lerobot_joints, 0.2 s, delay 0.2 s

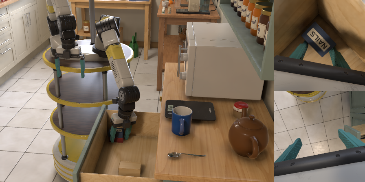R joints -26 28 0 111 -12 46 35, 512 38 276, 0 0 -100, 0 100 0, 110. L joints 5 72 -29 65 33 59 -4, 667 303 24, -14 -20 -97, -55 83 -10, 64. Camera 1997 529 916, -90 -10 -43, -11 99 1
{"right_j1.pos": -25.9, "right_j2.pos": 28.2, "right_j3.pos": 0.2, "right_j4.pos": 110.9, "right_j5.pos": -11.8, "right_j6.pos": 45.6, "right_j7.pos": 34.7, "right_grip.pos": 100, "left_j1.pos": 5.0, "left_j2.pos": 71.8, "left_j3.pos": -29.0, "left_j4.pos": 65.5, "left_j5.pos": 32.8, "left_j6.pos": 58.8, "left_j7.pos": -4.2, "left_grip.pos": 58}

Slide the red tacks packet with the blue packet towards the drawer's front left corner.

{"right_j1.pos": -25.9, "right_j2.pos": 28.2, "right_j3.pos": 0.2, "right_j4.pos": 110.9, "right_j5.pos": -11.8, "right_j6.pos": 45.5, "right_j7.pos": 34.7, "right_grip.pos": 100, "left_j1.pos": 2.9, "left_j2.pos": 70.8, "left_j3.pos": -30.1, "left_j4.pos": 69.2, "left_j5.pos": 34.7, "left_j6.pos": 57.3, "left_j7.pos": -5.3, "left_grip.pos": 58}
